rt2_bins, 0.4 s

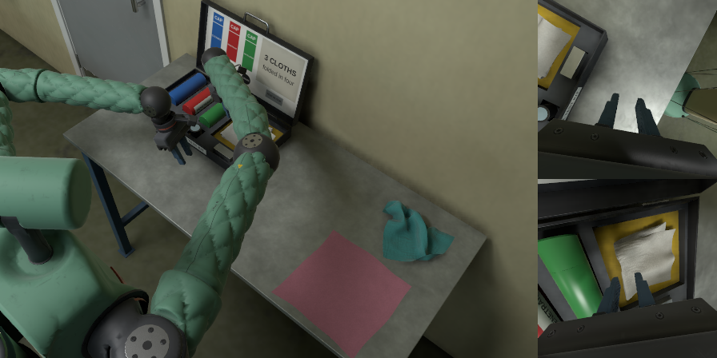R 866 289 68, 1 -34 -94, 0 -94 34, 26. L 591 234 132, 9 -34 -94, -97 -26 0, 30. Base. Camera -34 -569 1317, 49 37 -79, 64 -77 3

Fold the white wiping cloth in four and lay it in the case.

0 128 132 137 128 128 128 194 128 128 128 128 128 128 186 128 128 128
